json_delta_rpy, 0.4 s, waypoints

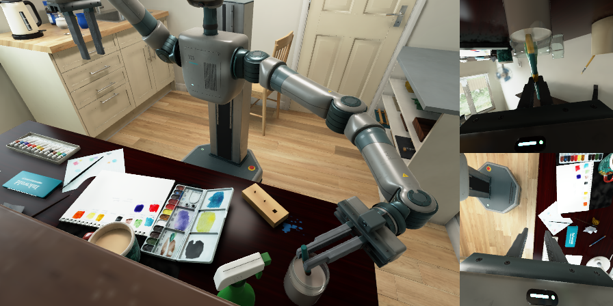R 541 -117 377, 0 0 -100, 100 8 0, 45. L 734 651 169, 76 -63 -14, 63 77 -2, 13. Base. Camera 994 623 610, -67 -37 -64, -49 87 1

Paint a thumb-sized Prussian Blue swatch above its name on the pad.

{"right": {"position": {"x": 0.1, "y": -0.1, "z": 0.0}}, "left": {"position": {"x": 2.6, "y": 5.0, "z": 0.0}, "rotation": {"roll": 3.5, "pitch": -3.1, "yaw": -0.8}, "grip": 0.00}, "base": {"forward": 0.1, "left": 0.1, "turn_left": 0.0}}
